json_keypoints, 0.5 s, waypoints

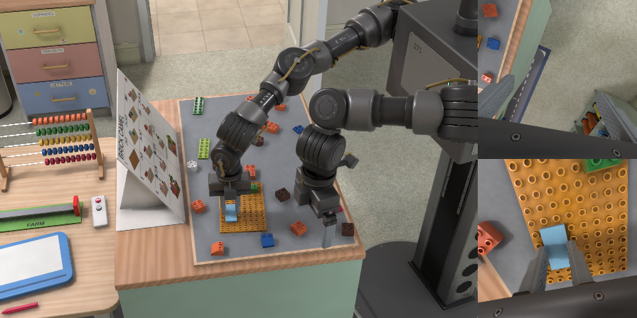R 649 -68 840, 0 -1 -100, -96 29 0, 26. L 572 272 1094, 0 0 -100, 0 100 0, 110. Base. Camera 1001 1051 2035, -24 -72 -65, -94 34 -2
{"right": {"points": [649.0, -66.7, 960.0, 671.1, -74.3, 840.0, 626.7, -60.7, 840.0]}, "left": {"points": [571.8, 272.4, 1214.4, 571.7, 337.4, 1094.4, 571.8, 207.4, 1094.4]}, "base": [0.0, 0.0, 0.000]}

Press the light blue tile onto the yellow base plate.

{"right": {"points": [648.1, -67.3, 959.7, 661.8, -72.3, 839.7, 634.2, -63.9, 839.7]}, "left": {"points": [571.4, 272.0, 1214.5, 571.4, 337.0, 1094.5, 571.5, 207.0, 1094.5]}}
